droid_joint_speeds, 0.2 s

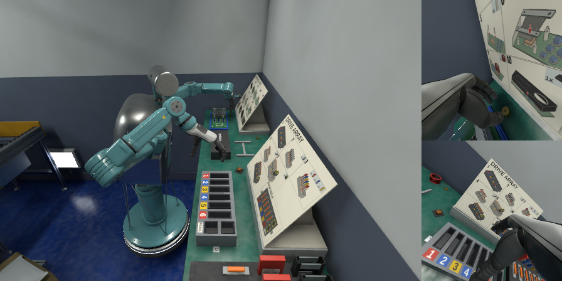R joints 85 119 -21 134 106 -89 47, 339 -420 241, 0 0 -100, 94 -35 0, 96, tips 15 -12 123, 21 106 124, 4 106 125. L joints 109 49 -87 80 53 -100 98, 650 424 56, 0 0 -100, -32 -95 0, 30, tips 15 -24 124, 24 -70 126, 7 -70 125. Torso joints 133. Base. Camera 255 -1069 701, 13 85 -52, 99 -17 -3

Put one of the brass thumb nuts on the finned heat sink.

[0.00, 0.00, 0.00, 0.00, 0.00, 0.00, 0.00, 0.00, 0.000, 0.000, 0.000, 0.000, 0.000, 0.000, 0.000, 0.000, 0.000, -0.16, 0.00, -0.01, 0.00, -0.07, 0.12, 0.09, 0.68, 0.000, 0.000, 0.000, 0.000, 0.000, 0.000, 0.000, 0.000, 0.000, 0.000, 0.000, 0.000, 0.00]
